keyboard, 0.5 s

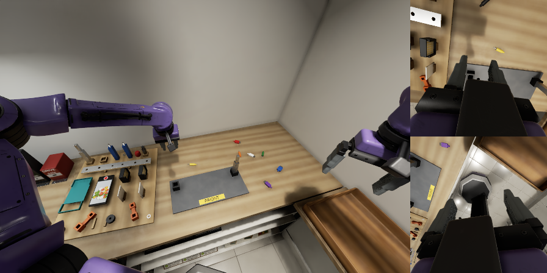R 363 324 197, 0 100 0, 84 0 -55, 94. L -157 488 455, -4 97 24, 97 -1 23, 44. Base. Camera 681, 0 69 73, 100 0 0

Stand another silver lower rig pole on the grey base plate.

L> a116 f1 w11 i1 e1
